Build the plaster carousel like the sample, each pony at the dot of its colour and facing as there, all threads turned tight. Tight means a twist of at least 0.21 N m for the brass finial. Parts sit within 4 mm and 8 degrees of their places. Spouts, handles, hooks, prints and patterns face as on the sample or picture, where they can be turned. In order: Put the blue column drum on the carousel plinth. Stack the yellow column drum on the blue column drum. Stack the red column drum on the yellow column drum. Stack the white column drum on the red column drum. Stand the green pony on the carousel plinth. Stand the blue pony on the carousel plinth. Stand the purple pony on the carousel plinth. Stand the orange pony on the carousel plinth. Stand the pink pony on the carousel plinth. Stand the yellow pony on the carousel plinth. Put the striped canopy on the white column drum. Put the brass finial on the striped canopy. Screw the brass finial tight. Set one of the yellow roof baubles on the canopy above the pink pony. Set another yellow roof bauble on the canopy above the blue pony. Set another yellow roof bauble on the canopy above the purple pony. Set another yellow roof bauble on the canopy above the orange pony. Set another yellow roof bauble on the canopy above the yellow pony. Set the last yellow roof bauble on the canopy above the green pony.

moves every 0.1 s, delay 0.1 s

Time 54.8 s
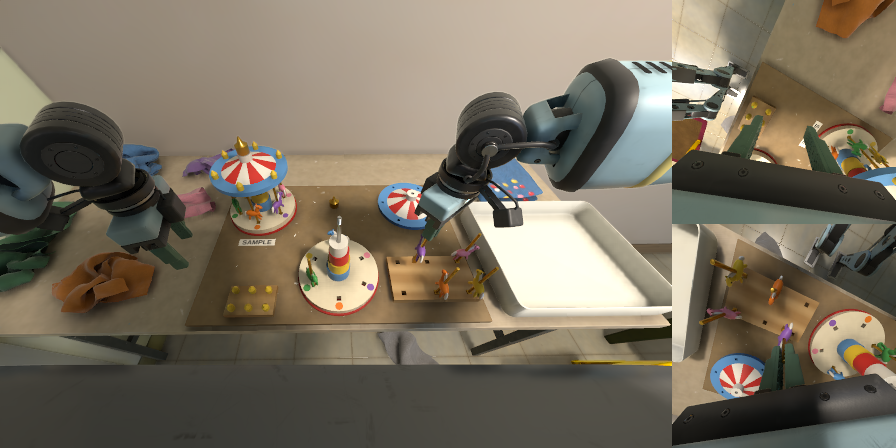C552 R547591318500600500421500439005e611519286 L427589308500600500470500596058e364540265 E500551

R448500481500520500500
R455501483500517501500
R469504489500511501500
R483507494500506500500
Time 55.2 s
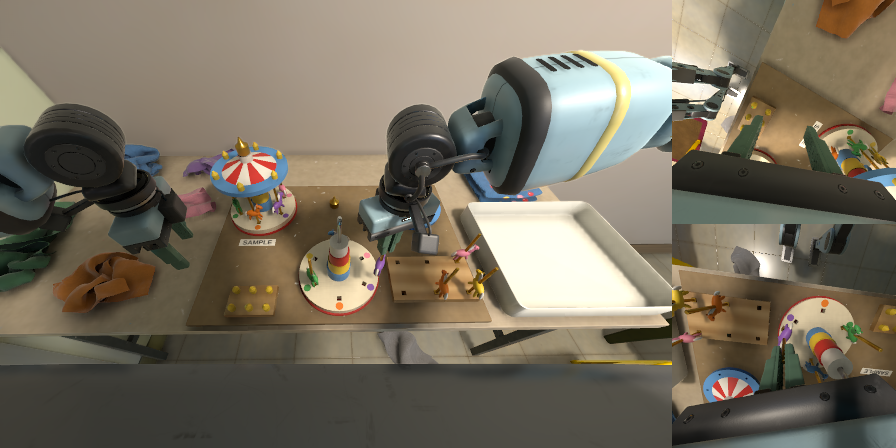C552 R521591310500600500405500468005e593516295 L427589308500600500470500596058e364540265 E500551

R494505498500503500500
hold
hold
R500500500
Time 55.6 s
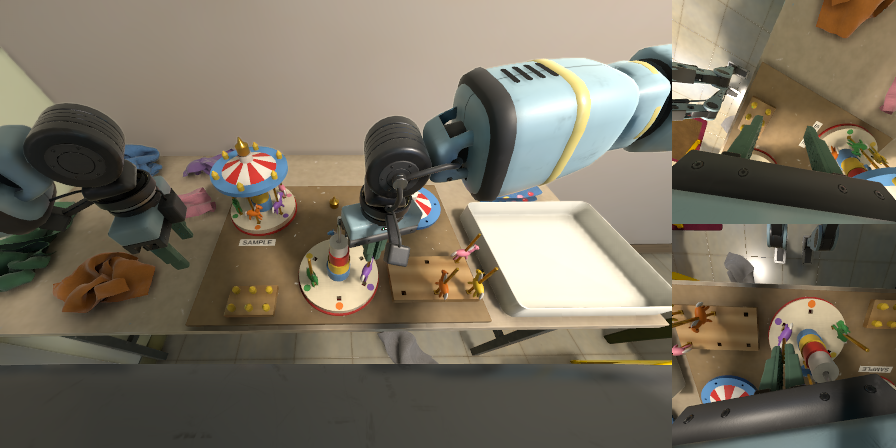C552 R517593308500600500404500473005e589516297 L427589308500600500470500596058e364540265 E500551

hold
R499504499
R498507498
R499509498
